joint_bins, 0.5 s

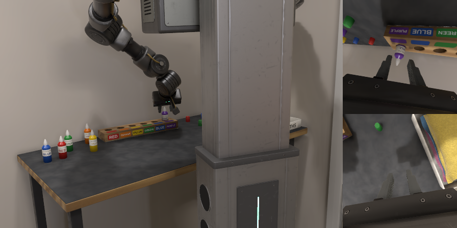R joints 78 33 -115 111 -59 -32 160, 455 -222 128, 21 1 -98, 7 -100 0, 30. L joints 68 1 -125 77 -19 -58 -40, 599 -8 93, 75 -13 -64, 14 99 -4, 38. Torso joints 871. Base. Camera -845 392 425, 93 -27 -23, -29 -96 -4

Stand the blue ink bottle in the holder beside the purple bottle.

128 128 128 128 128 128 128 70 130 147 141 154 133 126 143 87 128 128 128 128
